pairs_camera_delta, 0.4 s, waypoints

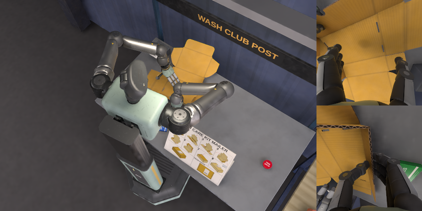R 143 -22 2024, 14 9 99, -43 90 -2, 0, tips 0 -7 144, 23 6 146, 0 8 146, -23 9 146. L 83 -190 2046, 23 44 87, -60 -64 48, 126, tips 0 75 145, 23 -73 147, 0 -74 147, -23 -74 146. Base. Camera 1864, -11 -44 -89

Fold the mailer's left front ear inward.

R: position x=+0 y=+2 z=+2 rotation rx=-0.2 ry=+0.1 rz=+0.0 thumb thumb_x=+0 thumb_y=+29 thumb_z=-19 index index_x=+0 index_y=-14 index_z=-7 middle middle_x=+0 middle_y=-16 middle_z=-8 ring ring_x=+0 ring_y=-17 ring_z=-8 | L: position x=-60 y=+9 z=+10 rotation rx=+7.1 ry=+18.3 rz=+19.4 grip=-1 thumb thumb_x=+0 thumb_y=+0 thumb_z=+0 index index_x=+0 index_y=+0 index_z=+0 middle middle_x=+0 middle_y=+0 middle_z=+0 ring ring_x=+0 ring_y=+0 ring_z=+0 | base forward=+0 left=+0 turn_left=+0.0
